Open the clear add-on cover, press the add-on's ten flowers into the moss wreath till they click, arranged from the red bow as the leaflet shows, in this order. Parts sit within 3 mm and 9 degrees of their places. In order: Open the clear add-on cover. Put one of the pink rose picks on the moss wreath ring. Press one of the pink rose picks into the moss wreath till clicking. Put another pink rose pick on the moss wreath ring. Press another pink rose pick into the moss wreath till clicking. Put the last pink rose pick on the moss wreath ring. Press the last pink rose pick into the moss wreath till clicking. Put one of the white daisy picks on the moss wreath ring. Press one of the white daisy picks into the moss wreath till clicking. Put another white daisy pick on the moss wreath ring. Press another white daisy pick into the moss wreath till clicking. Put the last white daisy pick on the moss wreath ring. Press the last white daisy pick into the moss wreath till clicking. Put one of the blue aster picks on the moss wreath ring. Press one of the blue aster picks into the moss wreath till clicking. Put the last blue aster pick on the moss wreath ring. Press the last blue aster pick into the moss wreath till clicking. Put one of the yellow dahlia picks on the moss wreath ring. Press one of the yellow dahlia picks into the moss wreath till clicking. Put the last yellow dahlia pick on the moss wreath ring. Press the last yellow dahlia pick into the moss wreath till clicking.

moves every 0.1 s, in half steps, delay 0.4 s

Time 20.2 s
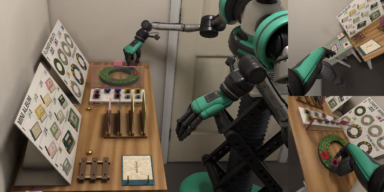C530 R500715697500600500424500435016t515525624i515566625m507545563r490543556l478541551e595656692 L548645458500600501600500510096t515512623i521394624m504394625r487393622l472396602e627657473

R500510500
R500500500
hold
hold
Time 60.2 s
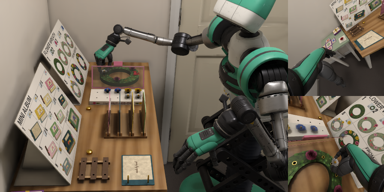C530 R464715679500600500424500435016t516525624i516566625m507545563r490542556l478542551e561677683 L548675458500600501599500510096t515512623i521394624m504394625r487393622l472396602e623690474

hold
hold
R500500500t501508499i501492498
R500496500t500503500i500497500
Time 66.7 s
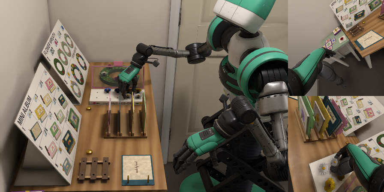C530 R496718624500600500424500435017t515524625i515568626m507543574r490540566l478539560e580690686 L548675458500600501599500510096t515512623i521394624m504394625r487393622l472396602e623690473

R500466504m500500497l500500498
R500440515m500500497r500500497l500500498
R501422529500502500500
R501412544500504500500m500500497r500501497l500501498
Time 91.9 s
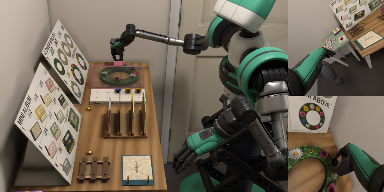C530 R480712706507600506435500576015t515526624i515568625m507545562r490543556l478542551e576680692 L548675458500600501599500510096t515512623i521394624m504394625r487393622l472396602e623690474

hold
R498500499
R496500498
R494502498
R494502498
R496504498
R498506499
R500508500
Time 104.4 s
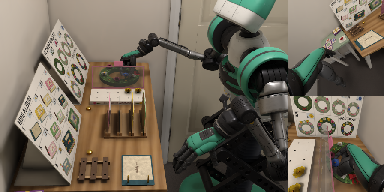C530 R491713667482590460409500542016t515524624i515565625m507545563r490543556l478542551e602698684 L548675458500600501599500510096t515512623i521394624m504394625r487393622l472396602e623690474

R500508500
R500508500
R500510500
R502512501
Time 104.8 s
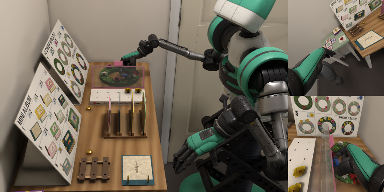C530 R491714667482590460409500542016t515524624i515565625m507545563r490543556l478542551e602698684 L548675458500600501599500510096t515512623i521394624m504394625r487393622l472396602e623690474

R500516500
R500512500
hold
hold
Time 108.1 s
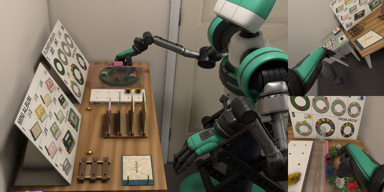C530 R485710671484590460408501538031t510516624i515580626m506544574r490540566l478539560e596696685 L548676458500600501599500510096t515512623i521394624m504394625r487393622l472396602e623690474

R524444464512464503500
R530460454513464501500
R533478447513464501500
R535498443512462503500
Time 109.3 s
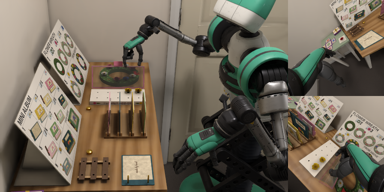C530 R500691649503598481407495465034t515513624i515581626m506544574r490540566l478539560e590684695 L548675458500600501599500510096t515512623i521394624m504394625r487393622l472396602e623690474

R513562479508476501500
R506546492506484500500
R503522499
R500506500
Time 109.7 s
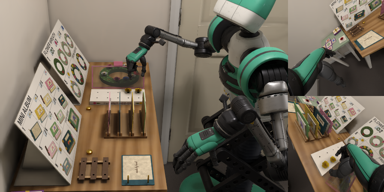C530 R505702639505599490419498442034t515513624i515581626m506544574r490540566l478539560e591685694 L548675458500600501599500510096t515512623i521394624m504394625r487393622l472396602e623690474

hold
hold
R500498500
hold
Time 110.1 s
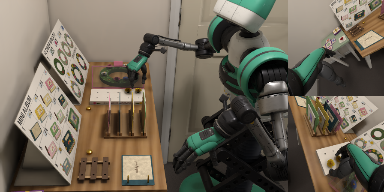C530 R507710638506600494425500434034t515513624i515581626m506544574r490540566l478539560e592687693 L548675458500600501599500510096t515512623i521394624m504394625r487393622l472396602e623690474

hold
R505514498t500505500i500495500
R509526495
R507532494t500505500i500495500
R503526499t500504500i500494500
R500520500t500504500i500494500
R500512500i500494499
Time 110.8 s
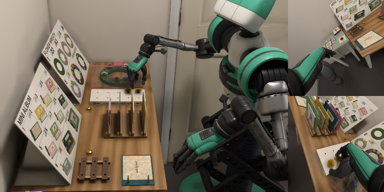C530 R507712637506600494424500435031t515515624i515578626m506544574r490540566l478539560e593687693 L548675458500600501599500510096t515512623i521394624m504394625r487393622l472396602e623690474

R500506500t500504500i500494499
Rt500504500i500495500
Rt500504500
Rt500501500i500501500
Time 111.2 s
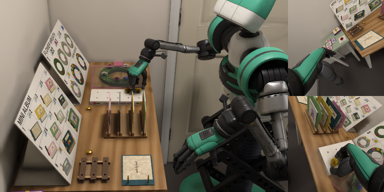C530 R508717637506600494424500434023t515520624i515572626m506544574r490540566l478539560e595688693 L548675458500600501599500510096t515512623i521394624m504394625r487393622l472396602e623690474

Rt500503500i500497499
Rt500504499i500495498m500500497r500500497l501501498
Ri500495499
Rt500505499i500495499m500500497r500500497l501500497
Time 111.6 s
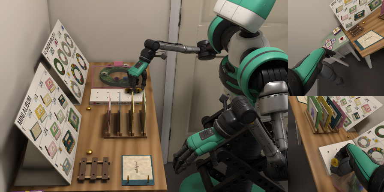C530 R508717637506600494424500434018t515523624i515568626m506544574r490540566l478539560e595688692 L548675458500600501599500510096t515512623i521394624m504394625r487393622l472396602e623690474

Rm500500497r500500497l500500498
R500488500m500500497l500500498
R500466500i501495499m500500497r500501498l500500498
R497440503t501506499i501494499m500500497r500501498l500501498
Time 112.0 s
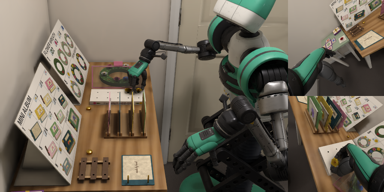C530 R508717637506600494424500434017t515523624i515567625m506544571r490540564l479540558e595688692 L548675458500600501599500510096t515512623i521394624m504394625r487393622l472396602e623690474

R491418511
R482408523500504500500r500501498l500501498
R470408535498508499500t500507499m500501499
R458416548498510499500i501494499
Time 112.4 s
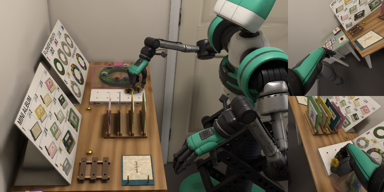C530 R508713637506600494424500434017t515524624i515567625m506544568r490540561l479539555e594688693 L548675458500600501599500510096t515512623i521394624m504394625r487393622l472396602e623690474

R450426557500512500500i501493499m500500499r500501499
R443438563500514500500m500500499l500501499
R435448566500516500500r499501499
R430462568500516500500t501508499m500500499r499501499
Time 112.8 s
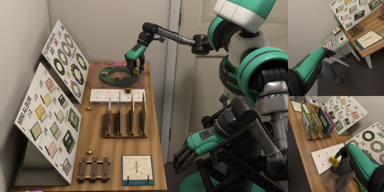C530 R503695642505600493422500437017t515524624i515567625m506544566r490541559l478541553e588682695 L548675458500600501599500510096t515512623i521394624m504394625r487393622l472396602e623690474

R424478568500516500500t501509498i501491497m500500499r500501498l500500499
R424502561500516500500t501510498i501490497m500500498
R427526554502516501500t501511498i501489497
R435554540502516501500m500501499
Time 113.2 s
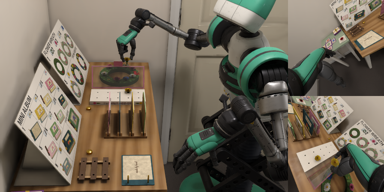C530 R491683655505600492416500445017t515524624i516567626m506544565r490542558l478542552e579676696 L548675458500600501599500510096t515512623i521394624m504394625r487393622l472396602e623690474

R444576529501516503500
R458592517501514503500t501511497
R471600507502512501500
R483594499502510501500
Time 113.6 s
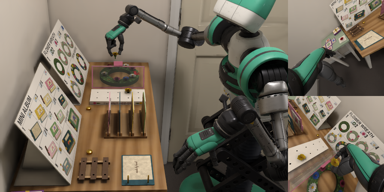C530 R476685668505600492411500455016t515524624i515566625m506544563r490543556l478541551e570672694 L548675458500600501599500510096t515512623i521394624m504394625r487393622l472396602e623690474

R492578494
R498552495
R499524497
hold
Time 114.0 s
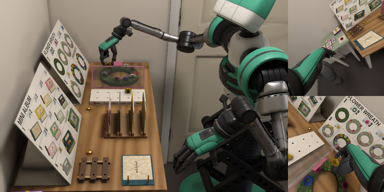C530 R469703671504600491407501463016t515525624i515566625m506545563r490543556l478541551e568676690 L548675458500600501599500510096t515512623i521394624m504394625r487393622l472396602e623690474

hold
hold
hold
hold
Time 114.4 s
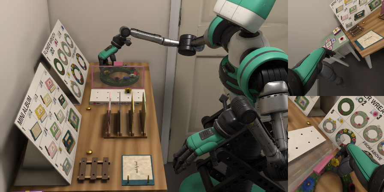C530 R468711670503600492406500465016t515525624i515566625m506545563r490543556l478541551e570680688 L548675458500600501599500510096t515512623i521394624m504394625r487393622l472396602e623690474

hold
R503500499
R507502499
R510504498
R510506496
R508508497
R505508498
R503508499
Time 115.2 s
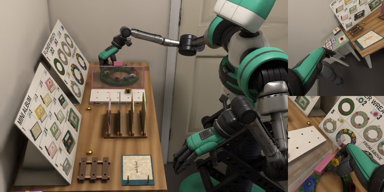C530 R468712670503600492406500465016t515525624i515566625m506545563r490543556l478541551e570680688 L548675458500600501599500510096t515512623i521394624m504394625r487393622l472396602e623690474

R500506500
R500508500
R500508500
R500510500
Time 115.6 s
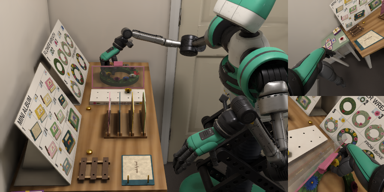C530 R470713669503600492406500465016t515525624i515566625m506545563r490543556l478541551e572681689 L548675458500600501599500510096t515512623i521394624m504394625r487393622l472396602e623690474

R500510500
R500512500
R500512500
R500508500
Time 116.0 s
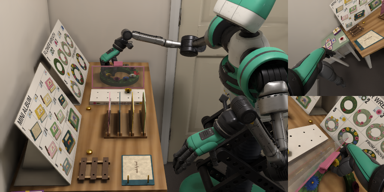C530 R470715669503600492406500465016t515525624i515566625m506545563r490543556l478541551e572682689 L548675458500600501599500510096t515512623i521394624m504394625r487393622l472396602e623690474

R502504501
hold
hold
R500500500t501508499i501492498
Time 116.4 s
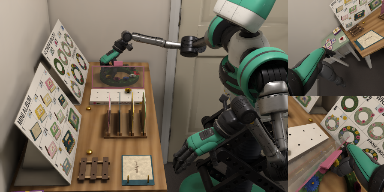C530 R470717669503600492406500465016t515525624i515566625m506545563r490543556l478541551e572682688 L548675458500600501599500510096t515512623i521394624m504394625r487393622l472396602e623690474

R500498500t500503500i500497500
R500496500t500499500i500501500
R502494501t500499500i500501500
R500484500t500498500i500502500
R502474501t500498500i500502500
R509472504t500495500i500506500m500499502r500499501l500499501
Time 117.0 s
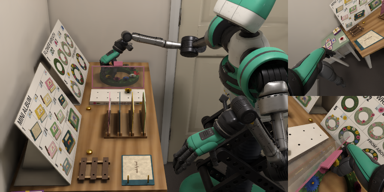C530 R470717669503600492406500465017t515524624i515567626m506545563r490543556l478541551e572682688 L548675458500600501599500510096t515512623i521394624m504394625r487393622l472396602e623690474

R518480508t500496500m500499505r500500503l501499504
R527490514m500500506r500499504l500499503
R532498516m500500506l501498504
R527506514m500500506r500497504l501499505
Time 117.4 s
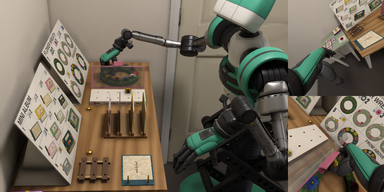C530 R470714670503600492406500465021t515522624i515570626m506545563r490543556l478541551e572682689 L548675458500600501599500510096t515512623i521394624m504394625r487393622l472396602e623690474

R518512508m500499505r500498504
R507518503
R504522502r500500502
R502526501r500500502
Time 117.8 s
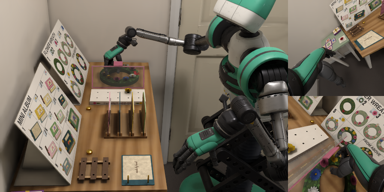C530 R475712672503600492406500465026t515519624i515575626m506545570r490542560l478539555e577681692 L548675458500600501599500510096t515512623i521394624m504394625r487393622l472396602e623690474

R502530501
hold
hold
Rr500500501
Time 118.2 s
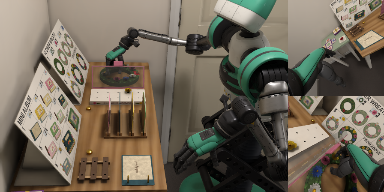C530 R477713672501600492406498465026t515518624i515575625m506544574r490540564l479539559e579681693 L548675458500600501599500510096t515512623i521394624m504394625r487393622l472396602e623690474

Ri499501500
hold
R502508501502500494500t500494500i499507501
R501474503501500498500i499508501
R500436500500500500500i500508501
R500404494501502503500i500503500
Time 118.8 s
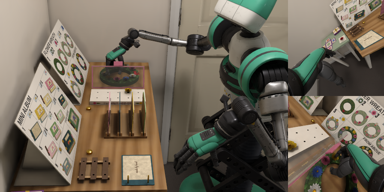C530 R476714672500600491406497465026t515518624i515575625m506544574r490540566l479539559e580682693 L548675458500600501599500510096t515512623i521394624m504394625r487393622l472396602e623690474

R510400481i501499500
R518408467504504500500
R525428450505506498500
R532452435505506498500i500499500
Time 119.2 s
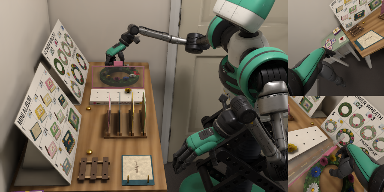C530 R476706672500600491406497465035t515513624i514583626m506544574r490540566l479539559e580680694 L547675458500600501599500510096t515512623i521394624m504394625r487393622l472396602e623690474

R540480421505504498500
R543506414504504500500
R543532414504506500500
R541552418504506500500
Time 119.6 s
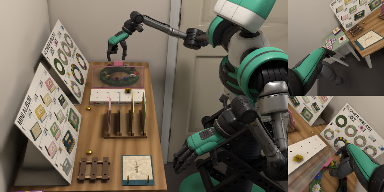C530 R480689665499600494405498468035t515512624i515581626m506544574r490540566l479539559e577675696 L548675458500600501599500510096t515512623i521394624m504394625r487393622l472396602e623690474

R538568431504504500500
R532578444503502499500
R526574459
R517562475
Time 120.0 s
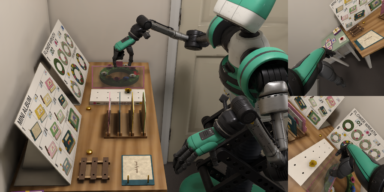C530 R489692648499600498404499472035t515512624i515581626m506544574r490540566l479539559e578676696 L548675458500600501599500510096t515512623i521394624m504394625r487393622l472396602e623690474

R510542487
R504520495
hold
hold
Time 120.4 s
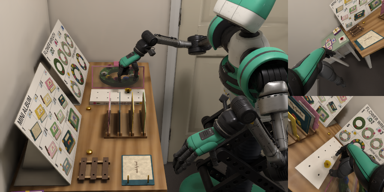C530 R495706637500600500404500473035t515512624i515581626m506544574r490540566l479539559e582682693 L548675458500600501599500510096t515512623i521394624m504394625r487393622l472396602e623690474

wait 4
R499514502t500505500i500495500
R499528502
R501532503i500495500
R502526501t500504500i500494500
R500518500t500504500i500494500
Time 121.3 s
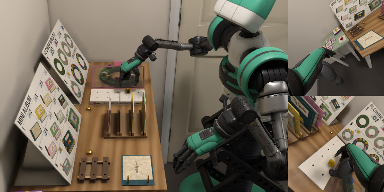C530 R495710636500600500404500473035t515512624i515581626m506544574r490540566l479539559e584684693 L548675458500600501599500510096t515512623i521394624m504394625r487393622l472396602e623690474

R500512500i500494500
R500506500t500504500i500494500
Rt500504500i500494500
Rt500504500i500493500
